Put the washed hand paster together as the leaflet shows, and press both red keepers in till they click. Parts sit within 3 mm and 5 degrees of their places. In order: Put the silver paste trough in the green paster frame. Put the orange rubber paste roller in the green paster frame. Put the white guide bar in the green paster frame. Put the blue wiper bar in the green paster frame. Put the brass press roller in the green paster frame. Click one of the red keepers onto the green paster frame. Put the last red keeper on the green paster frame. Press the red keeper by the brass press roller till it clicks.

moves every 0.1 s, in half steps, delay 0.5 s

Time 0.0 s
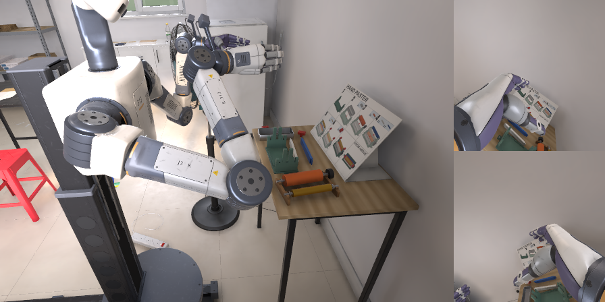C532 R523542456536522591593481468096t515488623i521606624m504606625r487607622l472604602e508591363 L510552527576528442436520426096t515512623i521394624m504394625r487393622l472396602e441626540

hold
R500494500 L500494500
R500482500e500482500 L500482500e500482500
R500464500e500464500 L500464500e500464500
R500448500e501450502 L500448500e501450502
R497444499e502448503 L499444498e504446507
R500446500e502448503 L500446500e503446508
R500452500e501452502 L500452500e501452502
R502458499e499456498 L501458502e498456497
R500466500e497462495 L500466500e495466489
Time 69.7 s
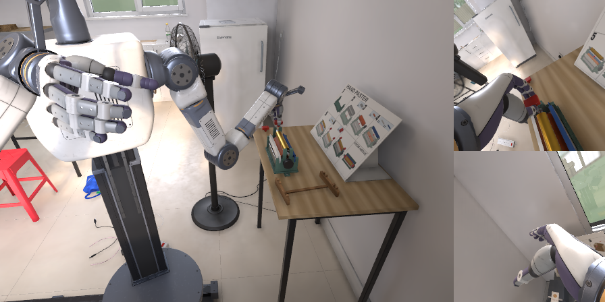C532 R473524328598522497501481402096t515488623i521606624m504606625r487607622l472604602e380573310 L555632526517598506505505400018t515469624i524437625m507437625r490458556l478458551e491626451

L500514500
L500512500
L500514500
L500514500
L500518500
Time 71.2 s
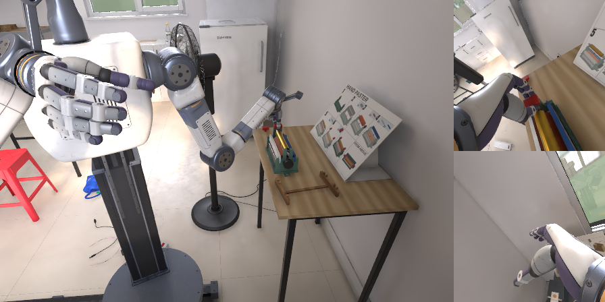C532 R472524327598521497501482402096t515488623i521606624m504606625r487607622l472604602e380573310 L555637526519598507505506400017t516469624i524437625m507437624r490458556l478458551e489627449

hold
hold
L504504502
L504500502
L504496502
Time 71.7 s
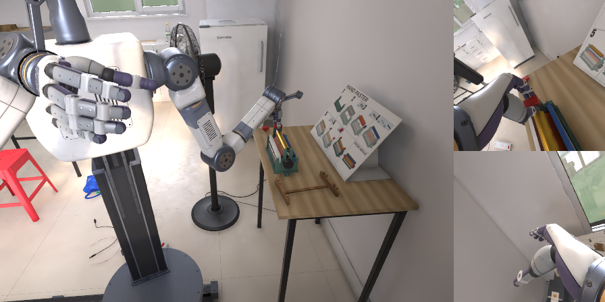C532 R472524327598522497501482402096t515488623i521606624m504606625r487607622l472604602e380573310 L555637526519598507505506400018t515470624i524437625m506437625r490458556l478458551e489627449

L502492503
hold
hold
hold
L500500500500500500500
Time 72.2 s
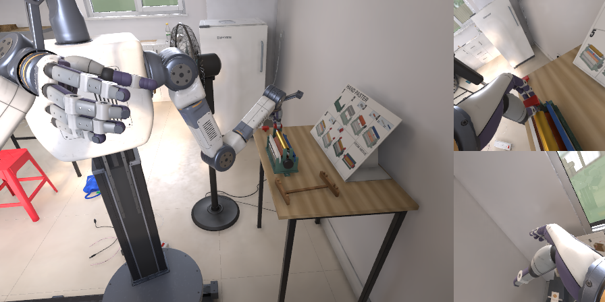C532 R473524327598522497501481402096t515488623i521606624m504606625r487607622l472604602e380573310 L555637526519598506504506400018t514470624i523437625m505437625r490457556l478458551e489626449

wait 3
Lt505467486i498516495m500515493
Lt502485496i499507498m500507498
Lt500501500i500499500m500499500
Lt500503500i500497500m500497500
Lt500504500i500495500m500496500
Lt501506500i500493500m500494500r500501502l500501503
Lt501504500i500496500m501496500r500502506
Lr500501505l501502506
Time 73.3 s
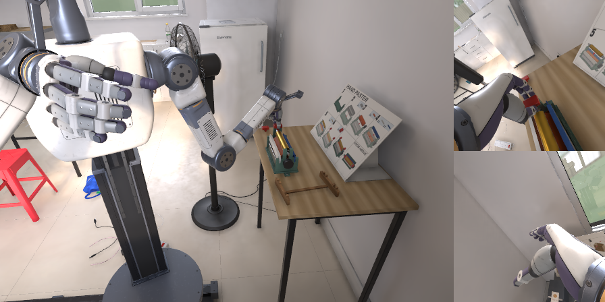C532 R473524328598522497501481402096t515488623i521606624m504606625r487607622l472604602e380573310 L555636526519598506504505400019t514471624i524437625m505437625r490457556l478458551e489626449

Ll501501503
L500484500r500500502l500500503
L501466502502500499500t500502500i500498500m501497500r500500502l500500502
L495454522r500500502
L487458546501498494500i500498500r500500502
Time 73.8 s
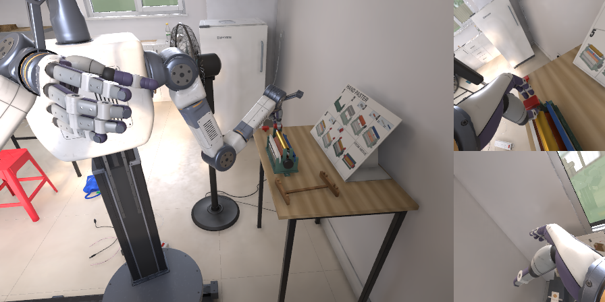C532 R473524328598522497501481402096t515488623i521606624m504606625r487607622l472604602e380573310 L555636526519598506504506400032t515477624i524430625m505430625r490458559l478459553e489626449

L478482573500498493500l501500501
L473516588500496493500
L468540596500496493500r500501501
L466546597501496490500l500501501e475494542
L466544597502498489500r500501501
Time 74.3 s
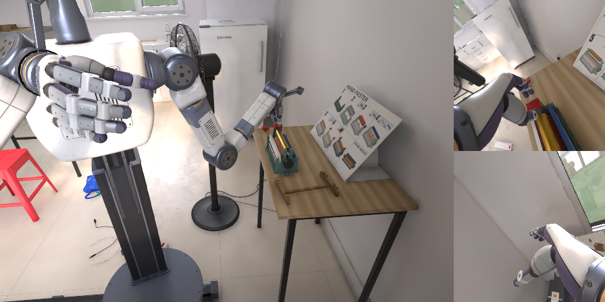C532 R473524327598522497501481402096t515488623i521606624m504606625r487607622l472604602e380573310 L555631527519598507504506400035t515478624i524428625m506428625r490459564l478460558e491626451

L468544596502498492500
L470550595502496492500
L477554588502496492500
L488562567
L505566542502498496500
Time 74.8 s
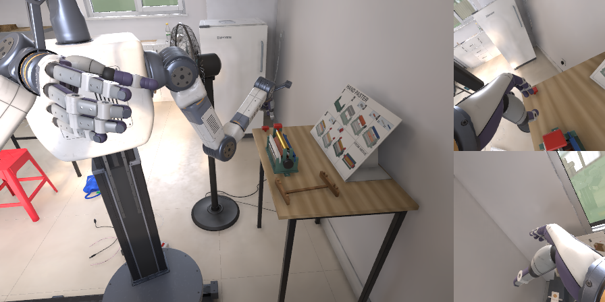C532 R473524328598522497501481402096t515488623i521606624m504606625r487607622l472604602e380573310 L548635550526596507508506400037t515479624i524427625m507427625r490460566l479461559e488623463

L513558518
L511542507
L506522501500500500500
hold
hold
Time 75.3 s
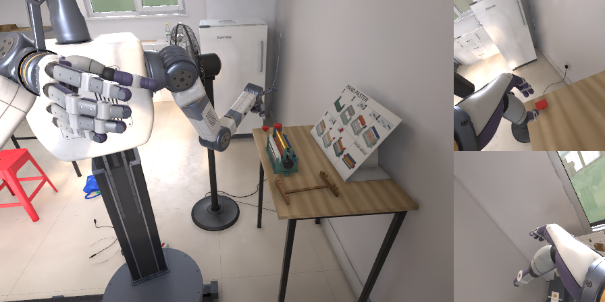C532 R473524328598522497501481402096t515488623i521606624m504606625r487607622l472604602e380573310 L543648570531595508510506401037t515479624i524427625m507427625r490460566l478461560e486619472

hold
hold
L504512500
L506524498
L509530499
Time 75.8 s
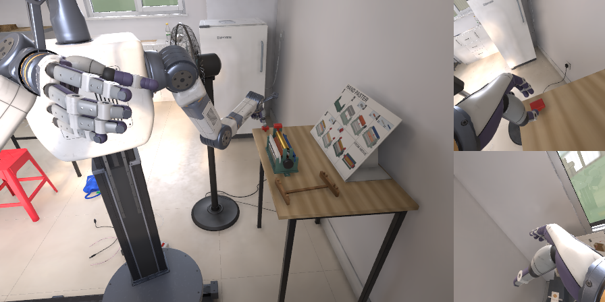C532 R473524328598522497501481402096t515488623i521606624m504606625r487607622l472604602e380573310 L545655571532594509510506401037t515479624i524427625m507427625r490460566l478461560e487619473

L510530501
L508522502
L506516501
hold
hold
hold
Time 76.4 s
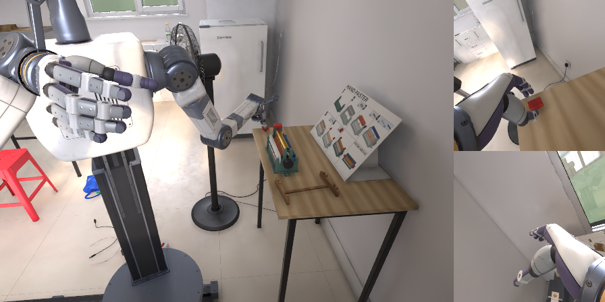C532 R473524328598522497501481402096t515488623i521606624m504606625r487607622l472604602e380573310 L546660571532594509510506401037t515479624i524427625m507427625r490460566l478461560e487619473

Lt500496500i500505500m500505500
hold
Li500505500m500505500
Lt500497501i500505500m500505500
Li500505500m500505500
Lt500497500i500505500m500505500
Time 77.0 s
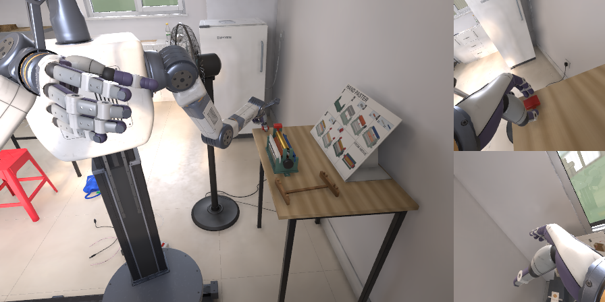C532 R473524328598522497501481402096t515488623i521606624m504606625r487607622l472604602e380573310 L547662571532594509510506401037t515479624i524427625m507427625r490460566l478461560e488618473

Lt500495500i500505500m500505500
Lt500499500i500501500m500501500
Lt501484496i499506498m499506497r500500499l500500499
Lt503469488i498513494m499513493r500500497l501500497
Lt505460481i497519492m499518491
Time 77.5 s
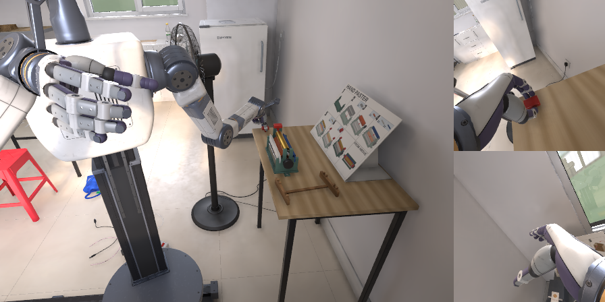C532 R473524328598522497501481402096t515488623i521606624m504606625r487607622l472604602e380573310 L547662571532594509510506401023t515474625i524436625m507436625r490460566l478461560e488618473

Lm499518491r500500497l501499497
L500490500i497520492m498519491r500500497l501499497
L500472500
L500444500r500500497l500500498
L500414500
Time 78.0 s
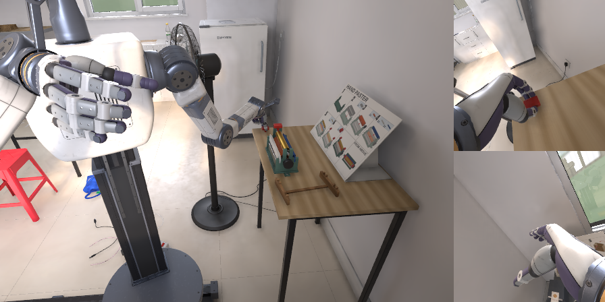C532 R473524328598522497501481402096t515488623i521606624m504606625r487607622l472604602e380573310 L547662571532594509510506401018t515471624i524438625m506438625r490460564l479461558e488618473

L501394497t504462482r500499497l500500498
L502386492
L503392475
L506404449498500501500i495520492r500499499l500499499
L510426423
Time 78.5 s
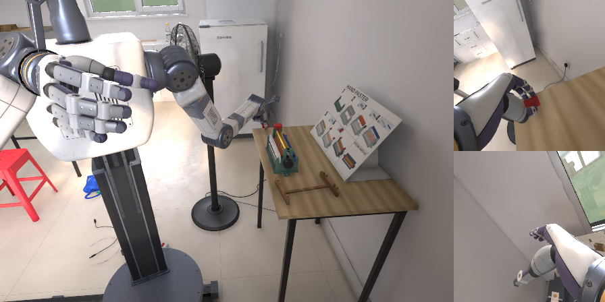C532 R473524328598522497501481402096t515488623i521606624m504606625r487607622l472604602e380573310 L547655571532594509510506401018t516471624i525438625m503438625r490460560l479460554e488618473

L512450403
L512474391499502498500t503462482r499499499l500499499
L513490385
L514498383498502501500
L514504383498502501500
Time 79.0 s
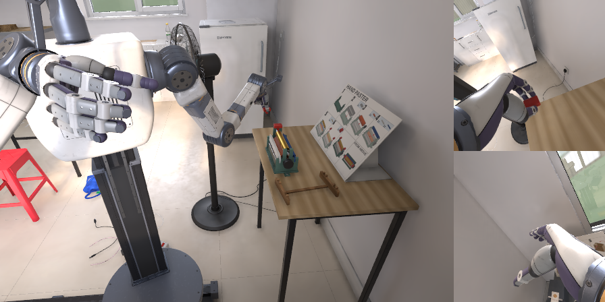C532 R473524328598522497501481402096t515488623i521606624m504606625r487607622l472604602e380573310 L548630565532594509510506401018t515471624i523438625m503439625r490459557l479460552e490618472

L514508383
L514508383e484520425
L515506384498502501500t502462482i498521491m503519490r500499499
L513506385498504501500
L515506384t501462482m501518491
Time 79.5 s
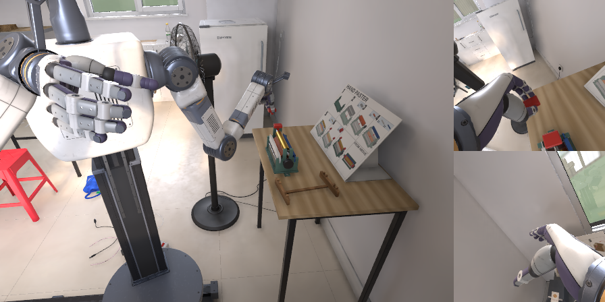C532 R473524328598522497501481402096t515488623i521606624m504606625r487607622l472604602e380572310 L551624538532594509510506401018t515471624i522437625m502439625r490458556l478458551e490625455

L513506385i498519493m497517492
L513506385500502500500e480504430
L512506388t505462482m498519491e476500435
L511508398e477498441
L510514415m498521490
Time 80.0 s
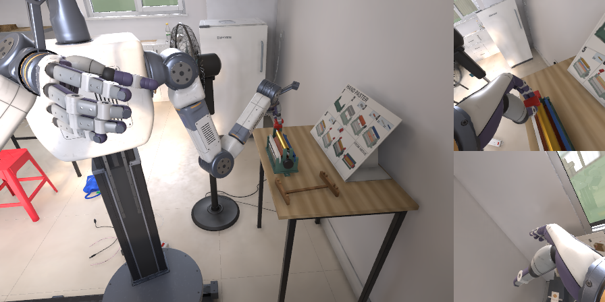C532 R473524328598522497501481402096t515488623i521606624m504606625r487607622l472604602e380572310 L554626510532594508508505400018t515471624i522439624m509438625r490457556l478458551e486629436

L507520444
L503526472
L500522493t509462482m495520490
hold
L501504502500502500500
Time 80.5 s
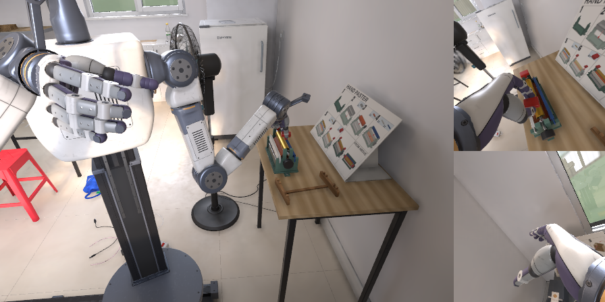C532 R473524328598522497501481402096t515488623i521606624m504606625r487607622l472604602e380573310 L557627483532594508507506400017t511470624i522440625m509437625r490457556l478458551e481629420

L500502500t511462482i498517493m495521489
hold
hold
hold
Lt510461482
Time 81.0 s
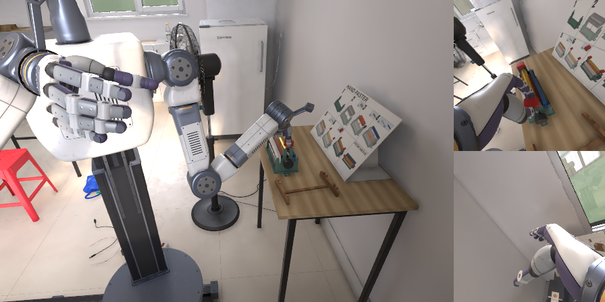C532 R473524328598522497501481402096t515488623i521606624m504606625r487607622l472604602e380573310 L557631478532594507507506400017t510471624i523440625m510437625r490457556l478458551e478629417

L499498503
hold
hold
hold
Lt508460481m494521490
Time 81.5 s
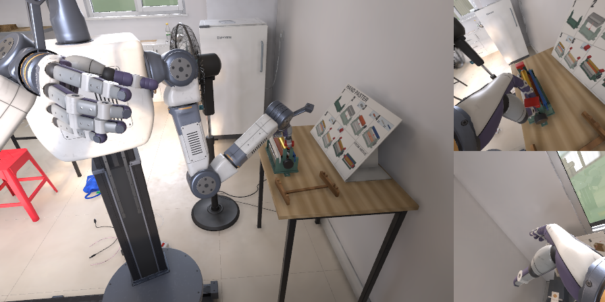C532 R473524328598522497501481402096t515488623i521606624m504606625r487607622l472604602e380573310 L557632478532594507506506400017t513471624i524440625m511437625r490457556l478458551e478629417

L500502500500494500500
L500502500500490500500
L500504500500488500500
L500504500499488498500
L498506501499490498500
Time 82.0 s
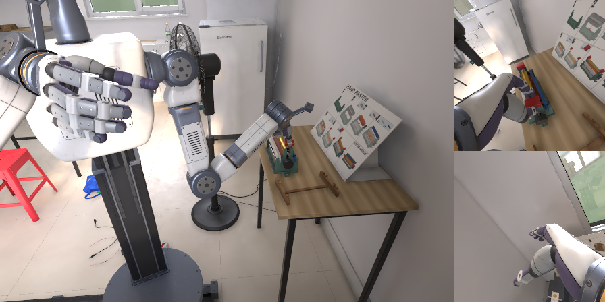C532 R473524328598522497501481402096t515488623i521606624m504606625r487607622l472604602e380573310 L557631478532594507506506400018t516472624i524440625m511438625r490457556l478458551e478629418

L498508501t502460481m495518490
L500510500
L500512500
L500512500t501460481m497517491
L500514500
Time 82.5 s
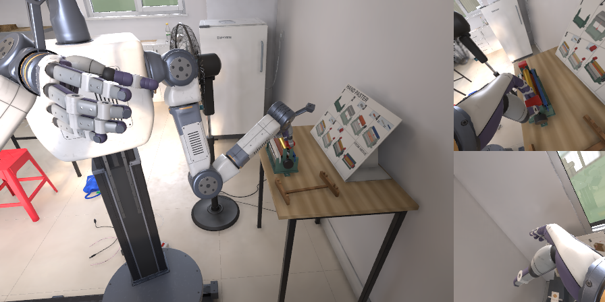C532 R473524328598522497501481402096t515488623i521606624m504606625r487607622l472604602e380573310 L557632478532594510514505401017t520472625i524439625m510440624r490457556l478458551e480628415

L500518500
L500522500499500503500
L502526499
L503530501t499460481i497517493m495517491
L503534501t500460481i497518492m495516492
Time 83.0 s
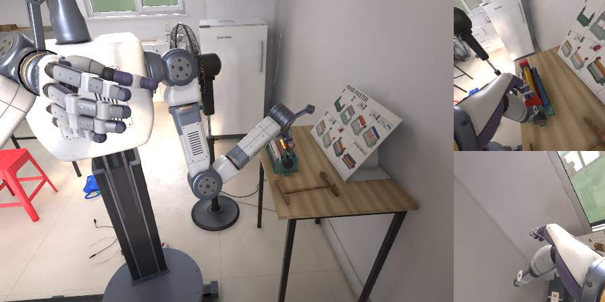C532 R473524327598522497501481402096t515488623i521606624m504606625r487607622l472604602e380573310 L557634478533594510516505401017t520472625i524439625m510440624r490457556l478458551e479628415

L503538501
L507504503500500500500
L507504503498500504500
L507506503
hold
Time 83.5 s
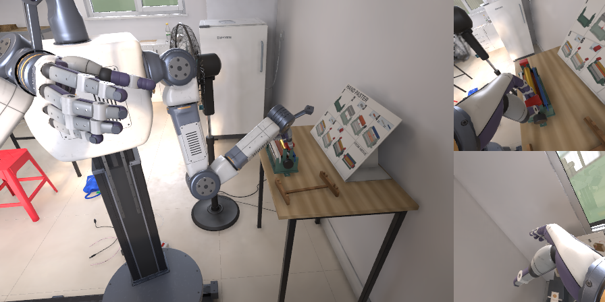C532 R472524327598521497501482402096t515488623i521606624m504606625r487607622l472604602e380573310 L557634478534593511516506401017t521472624i524439625m509440624r490457556l478458551e478628415

hold
hold
L500506500499500503500
L499502498
L499498498
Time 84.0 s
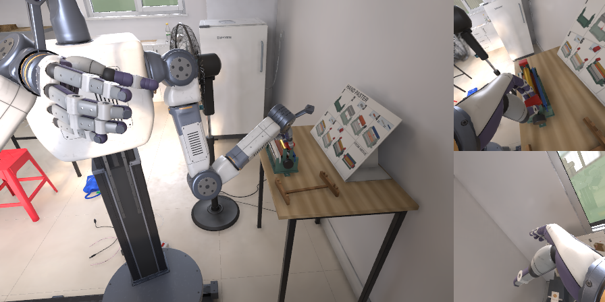C532 R473524328598522497501481402096t515488623i521606624m504606625r487607622l472604602e380573310 L558634479533594510516505401017t520471624i525438625m507440625r490457556l478458551e479628415

L499496498499500503500
L500492500
hold
hold
hold
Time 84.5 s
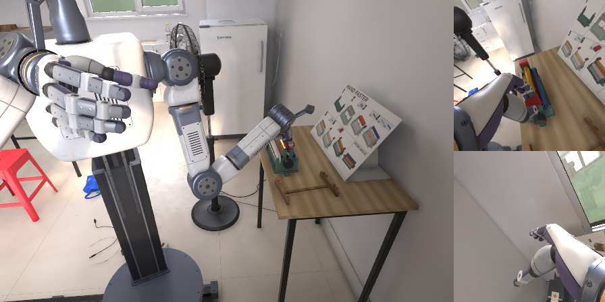C532 R473524328598522497501481402096t515488623i521606624m504606625r487607622l472604602e380573310 L557634479533594510516505401017t520471624i525438625m507440625r490457556l478458551e479628414

hold
L501504497500506500500
L502508496501512502500
L501510494501514502500
L501510497501510502500
L501510497
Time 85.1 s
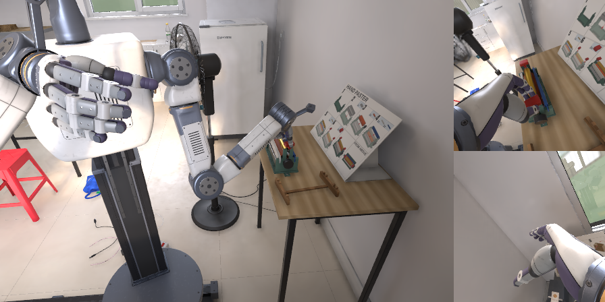C532 R473524328598522497501481402096t515488623i521606624m504606625r487607622l472604602e380572310 L557633479532594510516505401017t520471624i525438625m507440625r490457556l478458551e480628415

L502514499
L502518499
L502520499t502461481i496520492m498518490
L502524499
L502526499
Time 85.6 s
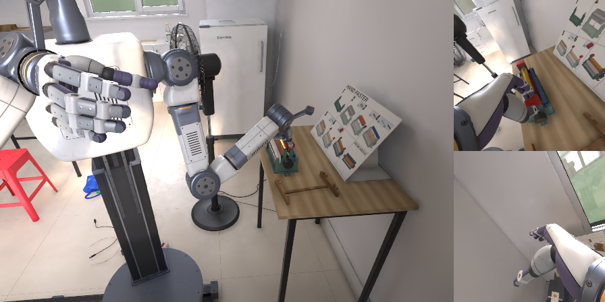C532 R473524328598522497501481402096t515488623i521606624m504606625r487607622l472604602e380572310 L557634478532594508508506401017t520471624i525438625m507439625r490457556l478458551e477628416

L502530499t500461482m501516492e489502505
L502532499e485504514
L503536501e484506520
L504538500e483508522
L504540500e483508522
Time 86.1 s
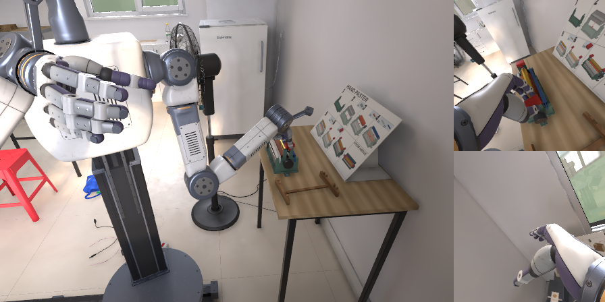C532 R472524327598521497501481402096t515488623i521606624m504606625r487607622l472604602e380573310 L557634478533594509508507401017t521471624i524438625m503440624r490457556l478458551e476628415

L504544500e482506523
L504546500e482506523
L506550498e482506523
L508488502500500500500e514498491
L504480502e519494481
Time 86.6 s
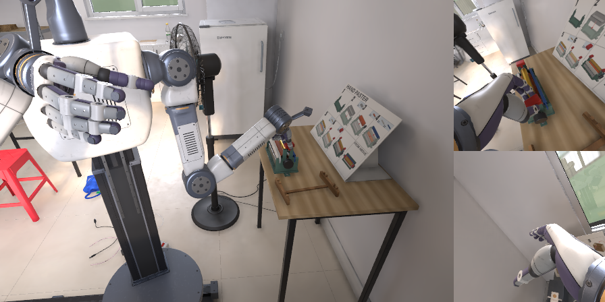C532 R471524327598521497501482402096t515488623i521606624m504606625r487607622l472604602e380573310 L557635478534593509508507401017t521471624i524438625m505440624r490457556l478458551e474630420

hold
hold
hold
hold
L502498499498500504500
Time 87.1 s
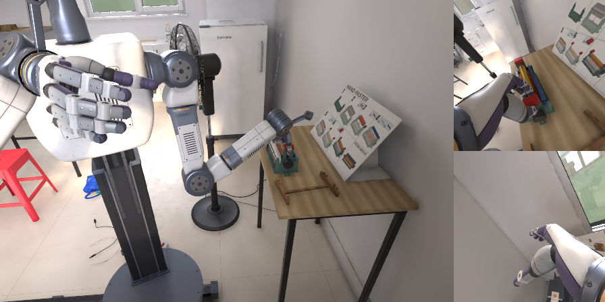C532 R473524328598522497501481402096t515488623i521606624m504606625r487607622l472604602e380573310 L558635478533594508508506400016t516470624i524438625m505439625r490457556l478458551e474630421

L499492498
L499486498
L500484500t506462482m500518491
L500490500
L500496500
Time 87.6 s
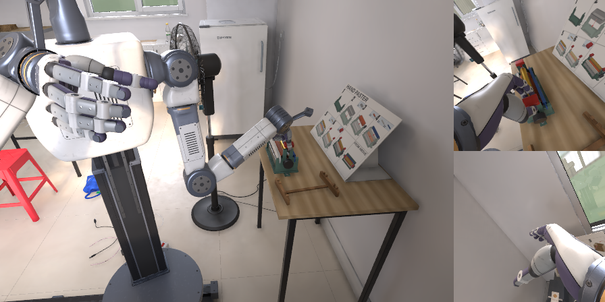C532 R473524328598522497501481402096t515488623i521606624m504606625r487607622l472604602e380572310 L558635478532594508508506400016t515470624i524438625m505439625r490457556l478458551e475630421

Li496521492m502514492
hold
hold
L501502502496498500500t505469487i498519493m502511494
L500506504489496502500t504473489i498517494m502509495
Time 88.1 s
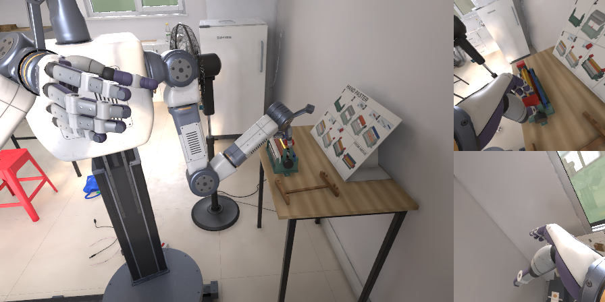C532 R473524328598522497501481402096t515488623i521606624m504606625r487607622l472604602e380572310 L557633478532595508508505400015t516470624i524438625m503442624r490457556l478458551e477630421

L500510507482494502500
L500510507481494503500
L502510506482496502500
L499510503
L498508501
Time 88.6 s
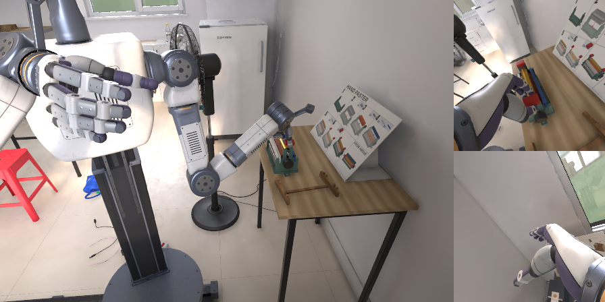C532 R473524328598522497501481402096t515488623i521606624m504606625r487607622l472604602e380572310 L557633478531595505509502400015t517470624i524437625m505441624r490457556l478458551e478629421

L500506500
L503504501
L500504500
L500506500t504474490
L498508501
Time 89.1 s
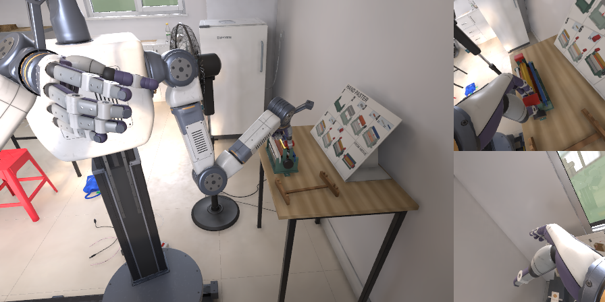C532 R473524328598522497501481402096t515488623i521606624m504606625r487607622l472604602e380573310 L557636479530595495512491401015t517469624i524437625m506442624r490457556l478458551e482629420

L500508500
L500508500
hold
hold
hold
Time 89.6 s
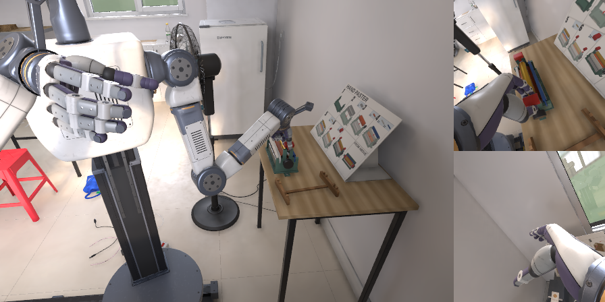C532 R473524328598522497501481402096t515488623i521606624m504606625r487607622l472604602e380573310 L557637479530595496512492401015t517469624i524437625m506442624r490457556l478458551e481629420

L501502497t505468486i497520492m499511494
Lt503478492i498514495m499507497
Lt501492498i499505499m500502499
L499500498t500501500i500499500m501499500
Lt500503500i500497500m501497500
Lt500505500i500495500m500495501
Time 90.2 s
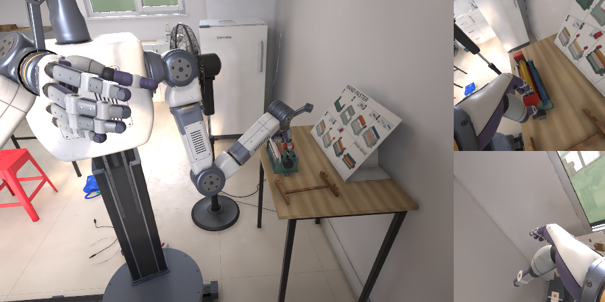C532 R473524328598522497501481402096t515488623i521606624m504606625r487607622l472604602e380573310 L557638479530595496512492401015t517469624i524437625m506442623r490457556l478458551e481629420

Lt499507500i499492500m500489501r500502504l500501504
Li499495500m500487502r500501503l500501503
Lt498502500i500498500m500492501r500502506l501502506
Lm500498501r500501504l501501503
L502496499507504500500m500501500l500500503
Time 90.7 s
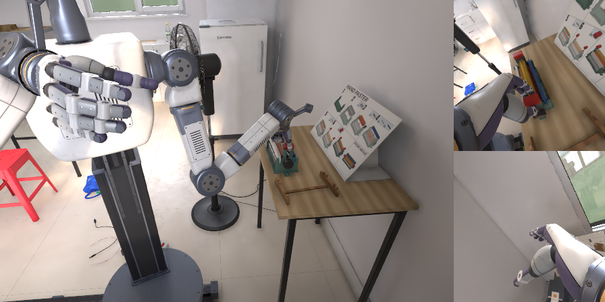C532 R473524328598522497501481402096t515488623i521606624m504606625r487607622l472604602e380573310 L557638478530595496512492401020t517472624i524434626m506440623r490457556l478458551e480629420

L502492496515506498500r500500502l500500502
L502488496521508496500r500500502l501501502
L501490497518508495500r500500502l501500501
L501492497512506497500r500500502l501500501
Lr500500502l500500501
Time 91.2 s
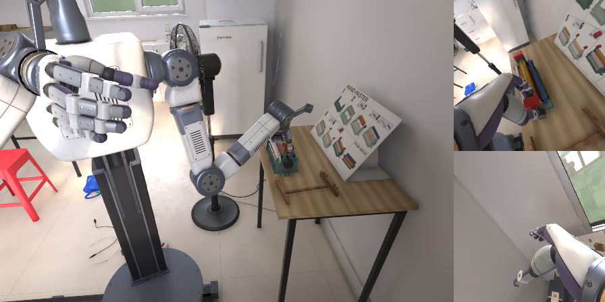C532 R473524328598522497501481402096t515488623i521606624m504606625r487607622l472604602e380573310 L557638478530595496512492401034t515477624i524429626m506428625r490460562l478461557e480629420

hold
hold
L500502500
L499504498
Lt500496500i500506500m500505500
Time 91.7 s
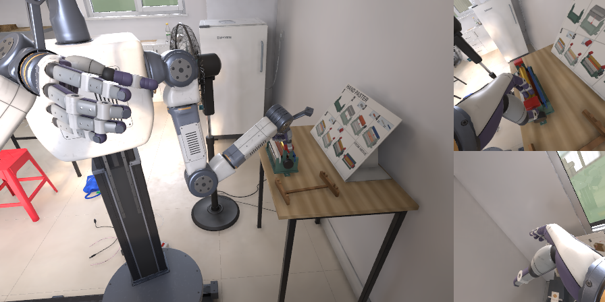C532 R473524328598522497501481402096t515488623i521606624m504606625r487607622l472604602e380573310 L558636478532594507506505400033t515477624i524429626m506429625r490460565l479461559e475630420

hold
Li500506500m500505500
Lt500497500i500506500m500505500
Lt500497500i500506500m500505500
Lt500501500i500502499m500505500
Lt500494499i499505499m500503499
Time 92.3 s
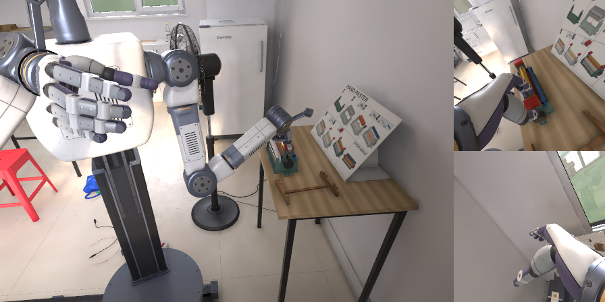C532 R473524328598522497501481402096t515488623i521606624m504606625r487607622l472604602e380573310 L558636478532594507506505400029t515475624i524432626m506431625r490460566l478461560e474630420

Lt502478493i498511496m500508496r500500498l501500498
Lt504464485i497518493m499514492r500500497
Lt505461482i497520492m499517491r500500497l501500497
Lt505461482i496521491m499518491r500500497
L499500503r500500497l501500497
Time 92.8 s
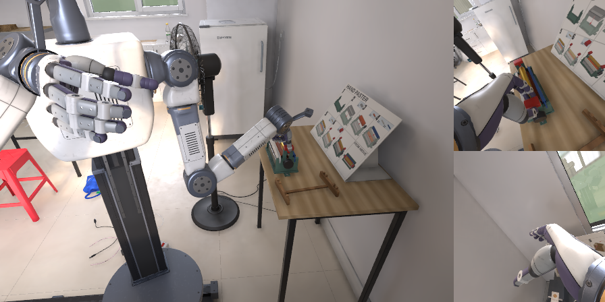C532 R473524328598522497501481402096t515488623i521606624m504606625r487607622l472604602e380573310 L558636478532594507506505400022t515475624i524438626m506438626r490460566l478461560e474630420

L499502503r500500497e498500508
L499506503r500500497l500500498e495502508
L498512501r500499497l500500498e493500504
L498516501e493500500
L500518500m500517492r500499498l500499498e490502504
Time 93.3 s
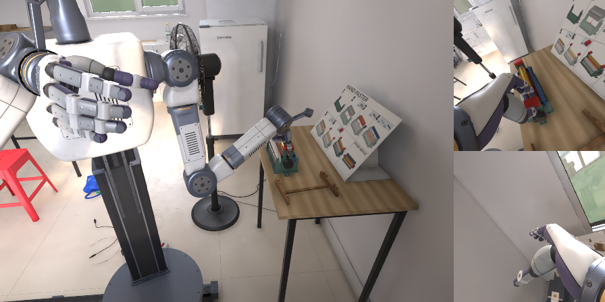C532 R473524328598522497501481402096t515488623i521606624m504606625r487607622l472604602e380573310 L558636478532594507506505400018t515471624i524439625m505438625r490460562l479461556e475630420

L500522500e489504512
L500526500499498503500e486504519
L500530500t503462482r499499499l500499499e483504522
L500534500e482504523
L501538502e482504523
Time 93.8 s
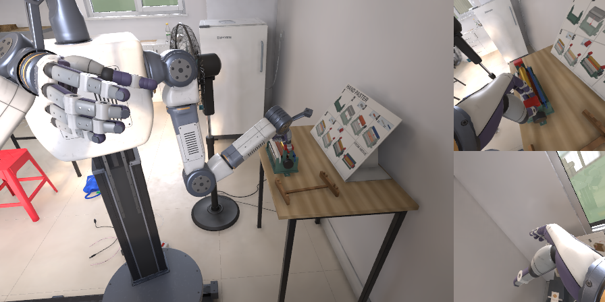C532 R472524327598522497501481402096t515488623i521606624m504606625r487607622l472604602e380572310 L558636478533594507506505400018t516471624i523439625m505439624r490459558l479461553e474630421

L501542502t504462483m500517492r500498499l500499500e481504522
L503504501499500503500e505500492
L503502498498500504500
hold
hold
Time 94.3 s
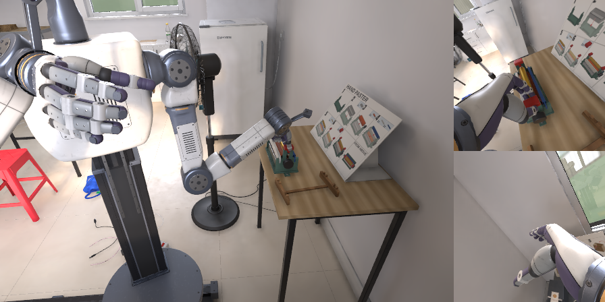C532 R472524327598521497501482402096t515488623i521606624m504606625r487607622l472604602e380573310 L558637478534594508507506400017t516471624i523438626m505439624r490458556l478459551e471631427

hold
hold
L501500497499500503500
L501496497
L501492497
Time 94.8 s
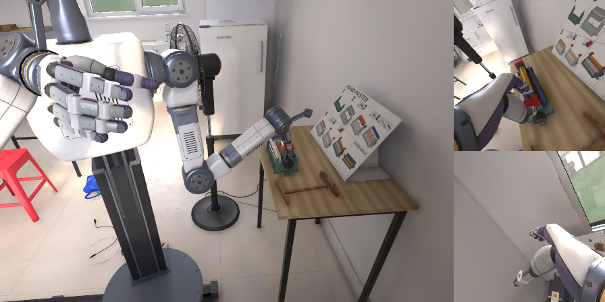C532 R473524328598522497501481402096t515488623i521606624m504606625r487607622l472604602e380573310 L557637478533594508507506400018t517471624i523438626m507438625r490457556l478458551e472631426

L501490497
L501490497
hold
L501490497t504463482m498519490
hold
